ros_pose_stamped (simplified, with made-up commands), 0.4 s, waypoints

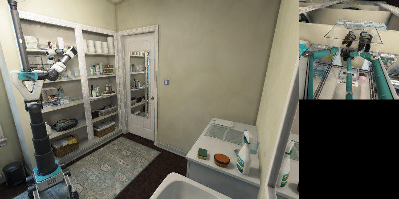R 620 -320 563, 46 -6 -89, 25 96 7, 30, tips 0 -43 200, 9 4 200, -10 6 200. Base. Camera -1749 108 703, 69 -67 -26, -70 -72 0
pose: {position: {x: 0.6203, y: -0.3200, z: 0.5631}, orientation: {x: 0.132, y: 0.962, z: 0.004, w: 0.239}}
gripper: {position: 0.0301}
thumb: {thumb_x: 0.0000, thumb_y: -0.0429, thumb_z: 0.2002}
index: {index_x: 0.0091, index_y: 0.0040, index_z: 0.2004}
middle: {middle_x: -0.0100, middle_y: 0.0058, middle_z: 0.1995}
base: {forward: 0.0000, left: 0.0000, turn_left: 0.000}

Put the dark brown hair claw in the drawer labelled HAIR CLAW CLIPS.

pose: {position: {x: 0.6117, y: -0.3210, z: 0.6200}, orientation: {x: 0.136, y: 0.960, z: 0.005, w: 0.244}}
gripper: {position: 0.0302}
thumb: {thumb_x: 0.0000, thumb_y: -0.0421, thumb_z: 0.1992}
index: {index_x: 0.0093, index_y: 0.0052, index_z: 0.1998}
middle: {middle_x: -0.0099, middle_y: 0.0061, middle_z: 0.1998}
base: {forward: 0.0000, left: 0.0001, turn_left: 0.000}
